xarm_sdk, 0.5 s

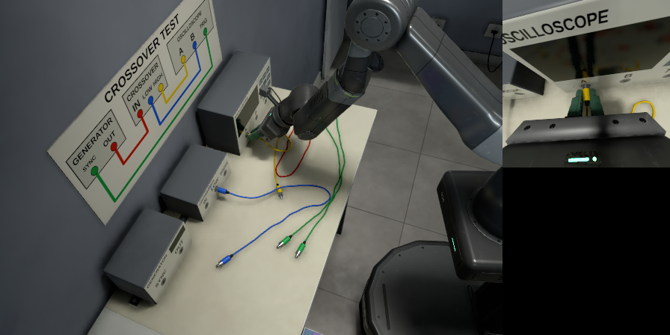R 660 -292 48, 67 -15 -73, -32 -94 -11, 13. Camera 522 497 938, 12 -59 -80, -99 -8 -9
arm.set_servo_cartesian([659.8, -292.0, 47.9, -171.7, -42.8, -24.5])
arm.set_gripper_position(97)

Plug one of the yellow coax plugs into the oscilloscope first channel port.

arm.set_servo_cartesian([661.3, -292.1, 47.5, -171.7, -43.8, -24.6])
arm.set_gripper_position(0)
